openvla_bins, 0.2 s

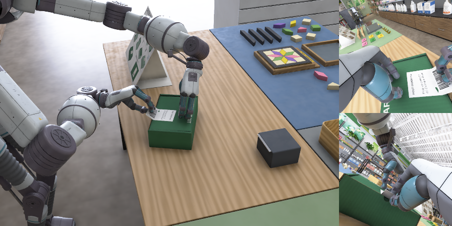R -80 -16 1485, 81 56 19, 55 -61 -57, 0, tips 22 46 153, 29 65 155, 6 67 154. L 51 -7 1458, -18 85 49, -7 -51 86, 25, tips 21 -35 153, 30 -81 154, 6 -81 154. Base. Camera 941, -4 -82 -58

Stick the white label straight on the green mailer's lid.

128 128 128 128 128 128 0 129 134 127 128 124 127 128 126 127 128 128 128 128 128 128 72 128 128 128 128 128 128 128 128 128 128 128 128
